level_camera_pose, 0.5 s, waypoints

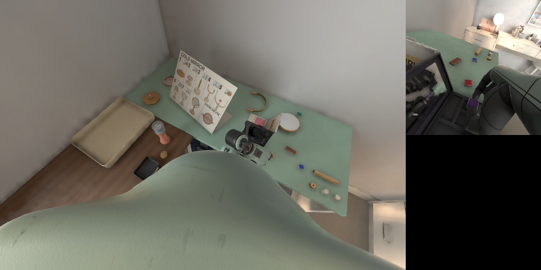R 291 696 261, 18 94 28, 86 -1 -52, 9, tips 23 36 129, 24 74 131, 8 54 76, -13 51 67. Base. Camera 719, 0 88 48, 100 0 0
R573674315518594528586499448009t500500500i500500500m500500500r500500500 B500500500

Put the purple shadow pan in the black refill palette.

R574677317519594528585498448000t500506498i501493497m500499501
